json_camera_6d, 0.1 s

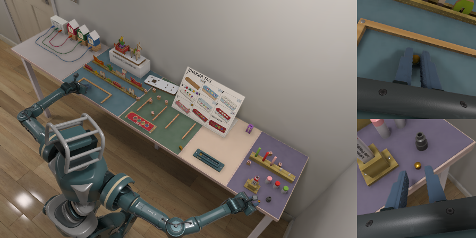R 405 439 1573, 67 9 73, 48 70 -53, 27. L -628 -227 2062, 38 -16 91, 85 45 -28, 13. Base. Camera 1518, 8 -63 -77
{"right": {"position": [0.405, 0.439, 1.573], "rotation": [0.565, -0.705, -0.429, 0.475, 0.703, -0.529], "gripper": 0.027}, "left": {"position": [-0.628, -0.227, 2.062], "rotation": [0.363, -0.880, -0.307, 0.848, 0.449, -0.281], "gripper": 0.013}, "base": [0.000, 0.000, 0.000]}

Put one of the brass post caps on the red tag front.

{"right": {"position": [0.405, 0.439, 1.573], "rotation": [0.565, -0.705, -0.429, 0.475, 0.703, -0.529], "gripper": 0.027}, "left": {"position": [-0.628, -0.231, 2.058], "rotation": [0.364, -0.879, -0.307, 0.848, 0.449, -0.281], "gripper": 0.000}, "base": [0.000, 0.000, 0.000]}
